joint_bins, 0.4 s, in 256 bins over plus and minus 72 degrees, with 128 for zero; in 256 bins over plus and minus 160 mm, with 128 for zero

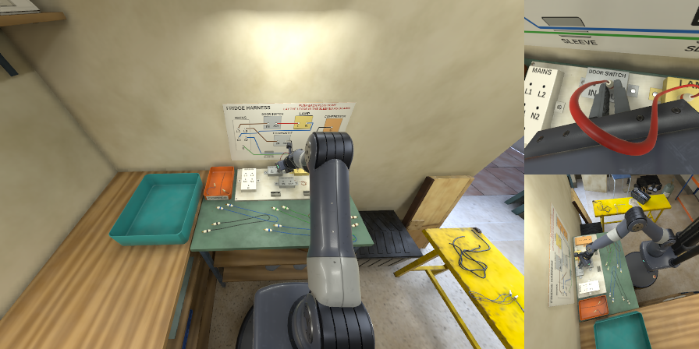R joints 1 59 68 49 23 -68, 739 55 69, 59 28 -76, 43 -90 0, 11. Torso joints 480. Base. Head 0 45. Camera 23 153 728, 71 0 -71, 0 -100 0

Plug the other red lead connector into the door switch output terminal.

128 130 126 127 128 128 0 128 128 128 128 128 128
